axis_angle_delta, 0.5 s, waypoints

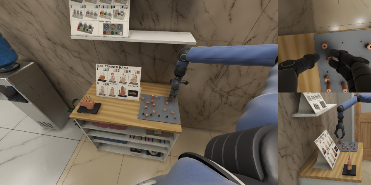R 608 -594 89, 7 -4 -100, -73 68 -7, 23, tips 0 -23 176, 15 22 178, -15 22 178. Head -26 43. Camera 128 -46 744, 65 -31 -69, -43 -90 0

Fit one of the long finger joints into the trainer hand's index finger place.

position: 9.2 13.4 -0.4; rotation: 0.13 0.02 -0.99 11.8; gripper: 2.3; thumb: 0.0 0.0 0.0; index: 0.0 -0.1 0.0; middle: 0.0 -0.1 0.0
head: 0.1 0.0
